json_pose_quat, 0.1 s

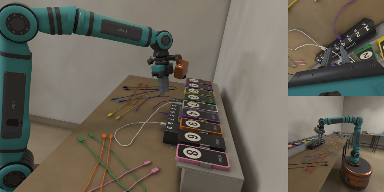R 675 186 147, 18 -16 -97, 67 75 0, 26. Camera 495 -807 513, 8 92 -37, 99 -5 10
{"arm": {"position": [0.675, 0.186, 0.147], "rotation": [0.113, 0.354, 0.927, -0.041], "gripper": 0.026}}

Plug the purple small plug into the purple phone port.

{"arm": {"position": [0.634, 0.220, 0.144], "rotation": [0.105, 0.506, 0.854, -0.061]}}
